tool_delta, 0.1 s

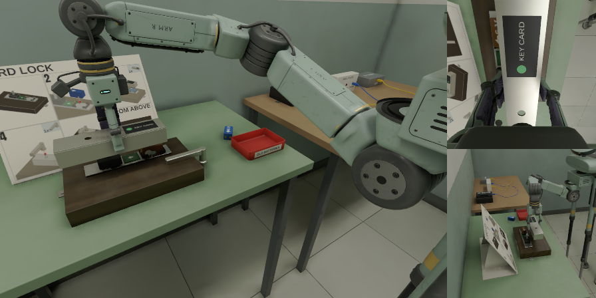R -244 271 481, 0 100 1, 52 0 -85, 57. Base. Camera 1239, 1 53 85, 100 -2 0

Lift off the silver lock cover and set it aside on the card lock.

R481534519500500500490
